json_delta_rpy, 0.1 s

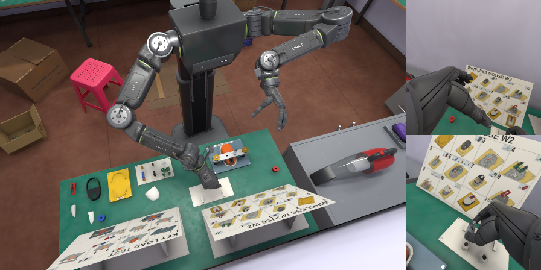R 554 -153 77, -1 41 -91, 100 3 0, 5, tips 13 26 104, 14 52 105, 6 37 57, -8 33 51, -17 33 46. L 501 35 371, 42 -62 -66, -85 -53 -5, 81, tips 13 10 103, 18 -89 104, 3 -89 105, -11 -90 102, -24 -88 86. Base. Camera 823 -335 1028, -46 19 -87, 37 93 0

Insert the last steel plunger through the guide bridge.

{"right": {"position": {"x": 14.3, "y": 9.0, "z": 6.2}, "grip": 0.00, "ring": {"ring_x": 0.1, "ring_y": -0.1, "ring_z": -1.4}, "little": {"little_x": 0.2, "little_y": 0.0, "little_z": -1.0}}}
